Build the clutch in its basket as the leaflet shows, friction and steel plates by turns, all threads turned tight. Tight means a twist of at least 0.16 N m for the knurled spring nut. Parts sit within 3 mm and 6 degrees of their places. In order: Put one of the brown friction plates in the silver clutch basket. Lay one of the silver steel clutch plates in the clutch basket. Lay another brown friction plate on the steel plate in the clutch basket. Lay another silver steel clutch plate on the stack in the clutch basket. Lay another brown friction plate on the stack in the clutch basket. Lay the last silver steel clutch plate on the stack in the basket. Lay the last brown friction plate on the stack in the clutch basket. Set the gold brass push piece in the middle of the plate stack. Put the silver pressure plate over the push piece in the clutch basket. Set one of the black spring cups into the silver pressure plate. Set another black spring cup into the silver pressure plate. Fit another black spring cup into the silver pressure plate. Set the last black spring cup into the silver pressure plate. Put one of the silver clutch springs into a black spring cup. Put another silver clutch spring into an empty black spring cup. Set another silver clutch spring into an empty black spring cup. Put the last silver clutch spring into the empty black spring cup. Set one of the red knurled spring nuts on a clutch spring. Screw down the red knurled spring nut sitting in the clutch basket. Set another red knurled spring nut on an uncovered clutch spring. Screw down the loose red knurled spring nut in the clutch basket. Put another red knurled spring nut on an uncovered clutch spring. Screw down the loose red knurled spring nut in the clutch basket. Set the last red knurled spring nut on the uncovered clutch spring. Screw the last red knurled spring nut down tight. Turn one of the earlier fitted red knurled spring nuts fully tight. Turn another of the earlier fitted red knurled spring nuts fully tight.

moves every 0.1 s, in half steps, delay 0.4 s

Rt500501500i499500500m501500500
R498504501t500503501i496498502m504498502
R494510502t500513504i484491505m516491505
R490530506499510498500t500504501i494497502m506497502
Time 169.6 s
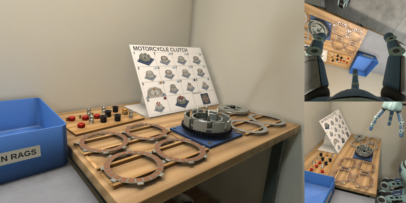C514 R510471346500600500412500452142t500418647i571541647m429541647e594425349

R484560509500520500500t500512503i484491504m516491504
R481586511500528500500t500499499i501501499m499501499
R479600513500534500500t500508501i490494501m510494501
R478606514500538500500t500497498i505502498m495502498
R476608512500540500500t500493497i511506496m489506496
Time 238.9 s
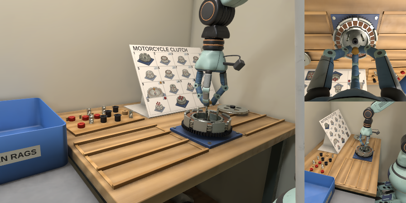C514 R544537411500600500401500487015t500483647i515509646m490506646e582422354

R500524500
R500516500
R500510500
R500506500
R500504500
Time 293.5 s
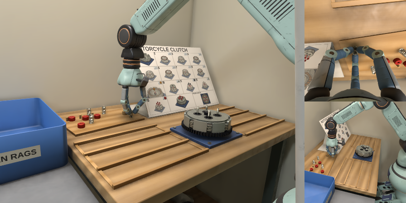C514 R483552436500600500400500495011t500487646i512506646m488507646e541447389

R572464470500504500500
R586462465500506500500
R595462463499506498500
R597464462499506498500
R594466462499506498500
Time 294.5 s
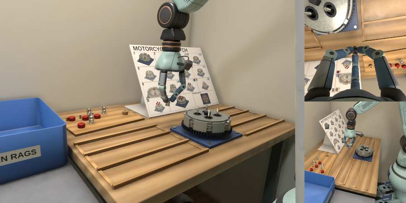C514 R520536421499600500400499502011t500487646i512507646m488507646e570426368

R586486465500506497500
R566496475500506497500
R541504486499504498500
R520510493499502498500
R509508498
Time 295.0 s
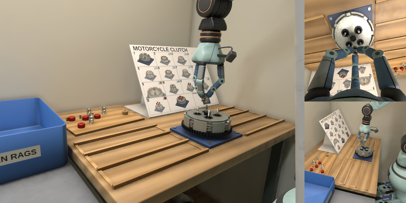C514 R546530411499600500400499508011t500487646i512507646m488507646e585421349

hold
hold
R500500500
hold
R500502497500502500500
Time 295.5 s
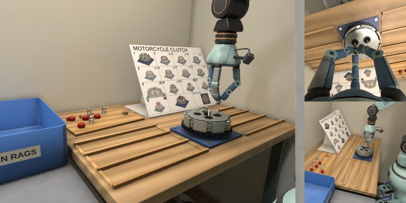C514 R552531409500600500401500510011t500487646i512507646m488507646e586421345

R500504497
R500504497
R499506498
R499510498
R500514500
R500518500
R500524500
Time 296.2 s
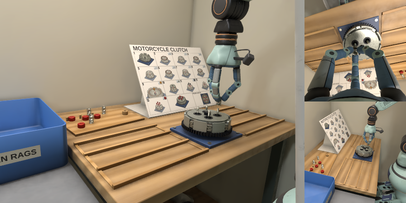C514 R552532408500600500401500511011t500487646i512507646m488507646e586421345

R500528500
R500530500
R500526500
R500522500
R500518500
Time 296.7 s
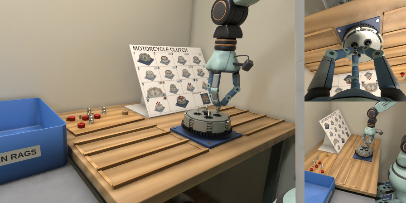C514 R552537408500600500401500511011t500487646i512507646m488507646e584421349

Ri497498499m505495497
hold
hold
hold
Rt500502499i499499500m502497499
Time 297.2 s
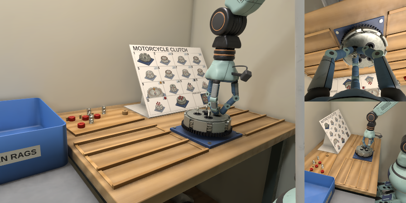C514 R552543408500600500401500511010t500486646i510506645m488508646e582421352

Rt500501500i499500500m501500500
Rt500498500i502501500m498501500
Rt500497500i503502500m497502500
hold
Rt500498500
Ri502501500m499500500
Rt500499500i502501500
hold
Rm499500500
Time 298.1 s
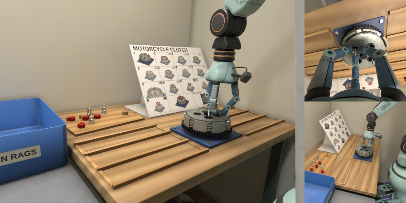C514 R552543408500600500401500511017t500483646i513508646m485509646e582421352

hold
Rt500499500
hold
R500490500t500498500i503501500m498501500
R500470500t500498500
R486460502500502500500
R459460504
R427470507500502500500
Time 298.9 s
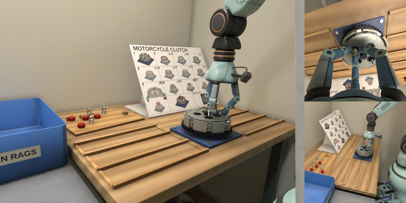C514 R552543408500600500401500511021t500481646i515509646m484509646e582421352

R403488512500502500500
R389500511500502500500
R386508511500502500500
R384510512500504503500
R385512514500504503500
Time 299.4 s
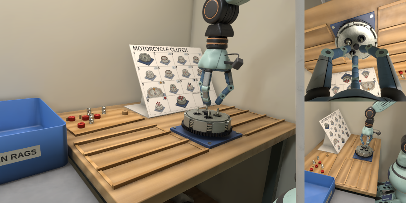C514 R541534409500600500401500512025t500479646i518510646m482510646e582422354

R385514514
R387516513500502503500
R386518511500504503500
R387518513501504502500
R387518513
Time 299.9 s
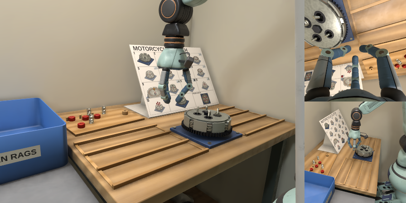C514 R510535413501600500401501515025t500479646i518510646m482510646e565427369

R387520513500502503500
R387522513500504503500
R388522514
R403522512501502502500
R428520509501502502500
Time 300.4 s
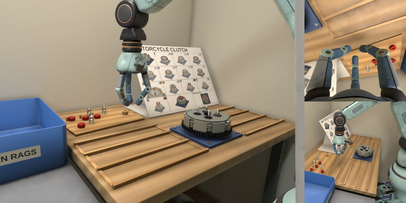C514 R480540416501600500402501517025t500479646i518510646m482510646e544440378

R456514507
R474510504500502503500
R487506503
R496502501500500500500
R498500501
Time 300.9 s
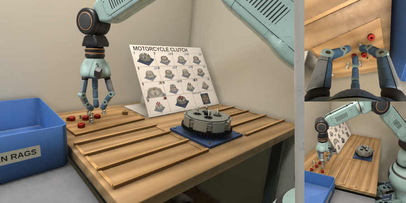C514 R455545419501600500402501520025t500479646i518510646m482510646e527455382

hold
hold
R502508499
R502518499
R500526500
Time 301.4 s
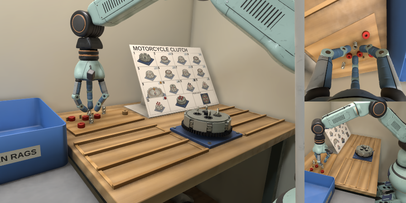C514 R452546419500600500402500521025t500479646i518510646m482510646e526456383

R500528500
R500522500
R502514499
hold
hold
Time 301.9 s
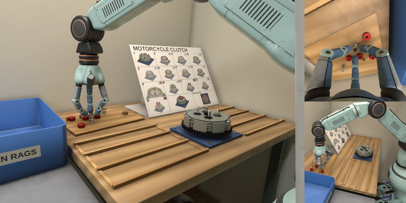C514 R452551419500600500402500520025t500479646i518510646m482510646e525458383

hold
Rt500504500i497499500m504498500
hold
Rt500504500m504498500
Rt500504500i497498500m504497500
Rt500504500i497498500m504497500
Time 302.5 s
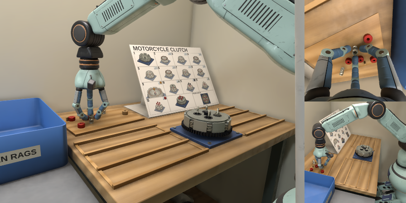C514 R452552419500600500402500521024t500480646i518510646m483510646e524458383

Rt500504500m504497500
Rt500504500i497498500m505498500
Rt500501499i498499499m503499498
Rt500504498i494497497m506497496
hold
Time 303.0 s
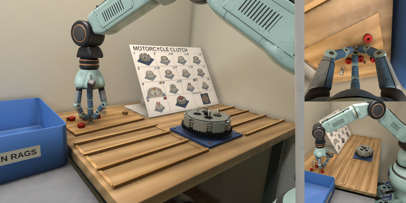C514 R452552419500600500402500521013t500486646i514508646m488507647e524458383

Rm505497497
Rt500503498i495498498m504497498
hold
hold
R510488499
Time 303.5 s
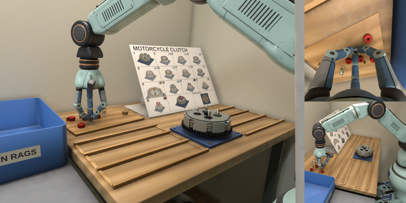C514 R452552419500600500402500521011t500487646i513507646m490506646e524458383

R526476496498498501500
R552472490500492503500
R573472487500488500500
R593472483500484500500
R605472481500482500500
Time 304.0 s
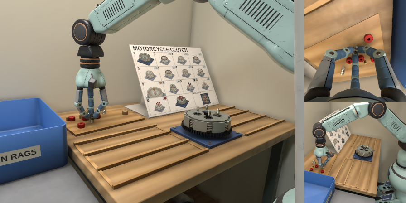C514 R454551419500600500402500520011t500487646i513508646m489506646e525457383

R612472480499482498500
R611474482500480497500
R611474482500478497500
R611474479499478498500i496497498
R612476480499480498500
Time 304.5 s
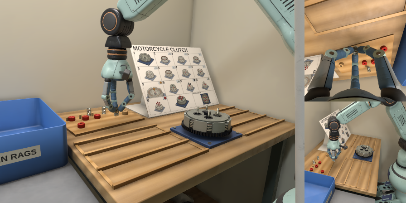C514 R480543414498600500400498506011t500487646i513508646m489506646e546438377

R612476480499478498500
R609478480500478497500
R611478482500480497500
R611480482499480498500
R608482481499480498500
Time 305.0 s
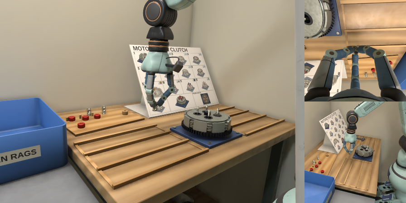C514 R510536409498600500401498485011t500487646i513507646m489506646e569426366

R586486487500482497500
R560492490500484497500
R536498496500488497500
R521500497
R510500499499498498500
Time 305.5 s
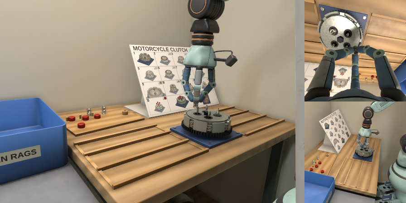C514 R538532403498600500405499468011t500487646i513507646m489506646e586421350

hold
hold
R498502501502500499500
R500504500
R500506500
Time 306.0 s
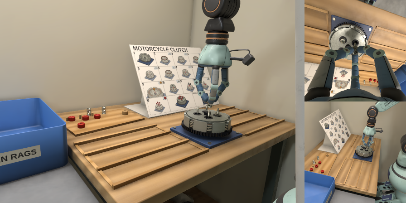C514 R544532403499600500407499462011t500487646i513507646m489506646e588421346

R500508500
R498512501
R500516500
R500522500
R500526500t500503499i495497497m505498498
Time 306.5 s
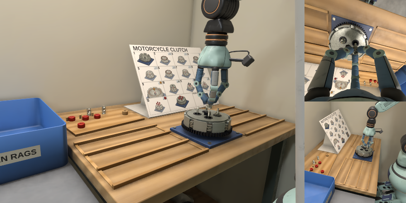C514 R544533403500600500407500462011t500487646i513507646m489506646e587421347

R500526500
R500524500
R502522499
R500520500t500503499i496498498m504498498
Rt500502499m503499498
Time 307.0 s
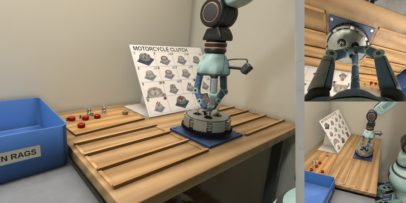C514 R543539403500600500407500462011t500487646i513507646m489506646e585421350

hold
Ri497498499
hold
Ri497499499m502499499
Rt500501500i499500499m501499500
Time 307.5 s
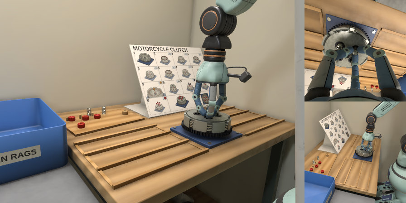C514 R543543403500600500407500462011t500486646i513507646m489506646e583421353

Rt500499500i501500500m499500500
Rt500496500i503501500m497502500
hold
Ri502501500
Rt500498500i500501500m497502500
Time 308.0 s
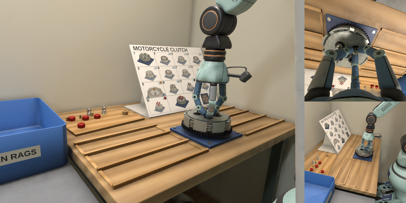C514 R543543403500600500407500462013t500486646i514508646m488506646e583421353

hold
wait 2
R494484502t500498500i502501500m497501500
R483468504500496500500m497501501
R457466511500490500500
R428474520500484500500
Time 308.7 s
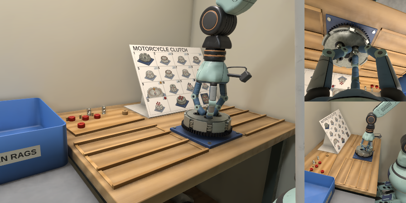C514 R544543403500600500407500462020t500482646i516509646m485509646e583421353

R406486528499480498500
R394494530498478501500
R387500531498476501500
R388504533501474502500
R388510533501472502500
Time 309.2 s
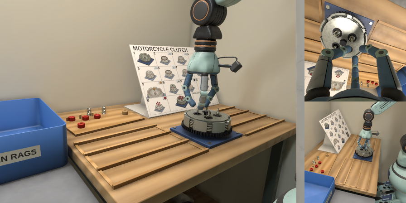C514 R532536406500600500411501454025t500480646i518510646m482510647e579422358

R388512533500472503500
R390514534500472503500
R391514536500470503500
R392516537501470502500
R391518538501472502500
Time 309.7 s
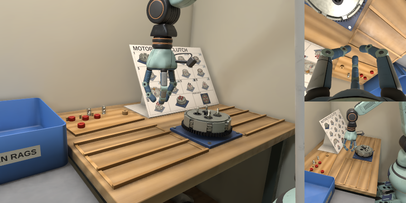C514 R502536414501600500425501434025t500480646i518510646m482510647e559430373

R391518538500472503500
R393520541500472503500
R394522546501474502500
R400522546501476502500
R425520541501478502500
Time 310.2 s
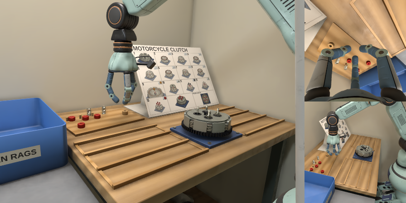C514 R472540424501600500445500417025t500480646i518510646m482510647e537447383

R449516533501480502500
R473508523500484503500
R487506516500490503500
R495502510
hold
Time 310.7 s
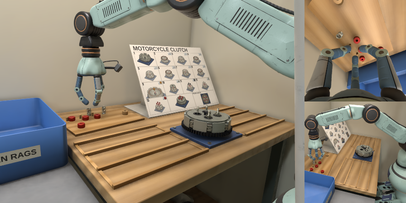C514 R448545435501600500465500406025t500480646i518510646m482510647e519472391

hold
hold
R498508501
R498518501
R500526503
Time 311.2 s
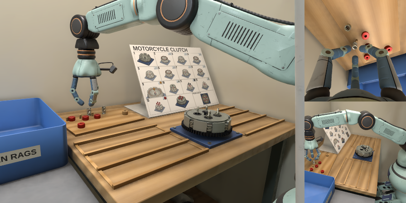C514 R445546438500600500471500404025t500480646i518510646m482510647e517476392

R500526503
R500520500
R499512498
R500506500
hold
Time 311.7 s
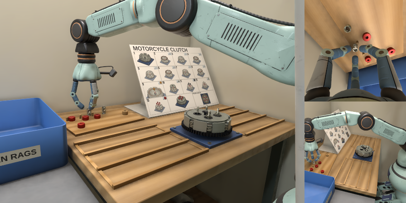C514 R445551439500600500471500404025t500480646i518510646m482510647e517478393

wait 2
Rt500504501i497498501m505497500
hold
Rt500505500i496498500m505497499
Rt500506500i495497500m506497500
Rt500506500i495497500m505497500
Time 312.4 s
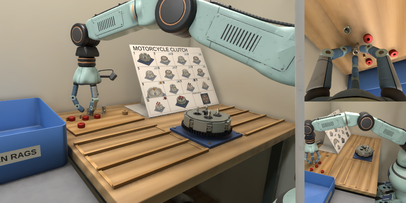C514 R445552439500600500471500404025t500480646i518510646m482510647e517478393

Rt500506500i495497500m505498500
Rt500503498i497498498m503498498
Rt500505497i493496496m507496496
hold
Ri493496496m506497496
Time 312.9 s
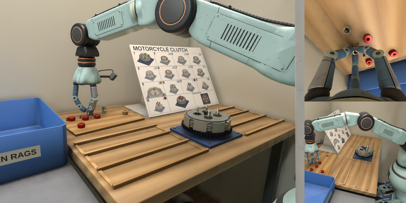C514 R445552439500600500471500404012t500487648i513508648m488507648e517478393

hold
hold
R499480498
R504460499503500500500
R529456494503498500500
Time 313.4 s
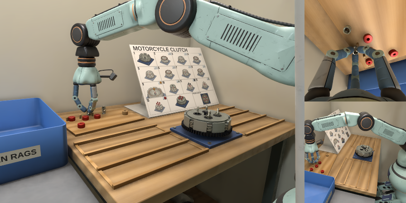C514 R445552439500600500471500404010t500487647i513507647m489506647e517478393

R559460486
R588466483500498500500
R605472478500496500500
R614476476499496498500
R614480476499496498500i494495497m505497498
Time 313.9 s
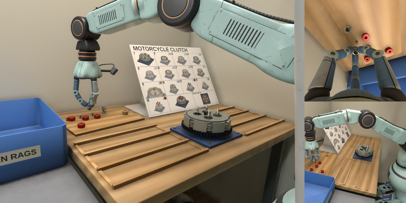C514 R449545438500600501472501404010t500487647i512507647m489506646e523467391

R614482476499496498500
R615482475499496498500
R614482476499496498500
R614484476499496498500
R614484476499496498500
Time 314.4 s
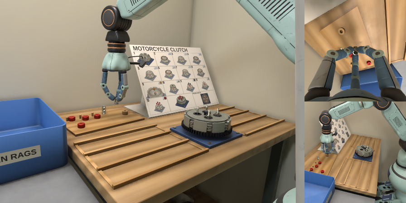C514 R477539432499600501475501403011t500487647i513507647m489506646e545442383

R614484476499496498500
R613486475500496497500
R614486476500496497500
R612488477497496497500
R611490479497496497500
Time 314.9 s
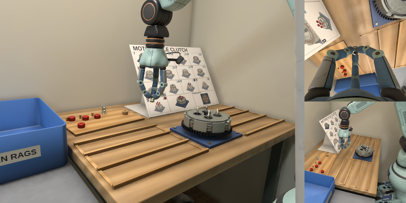C514 R508534425498600501479501402011t500487647i513507647m489506647e565428372

R587492481500496497500
R561496488500496497500
R537500494
R520502499
R509502498
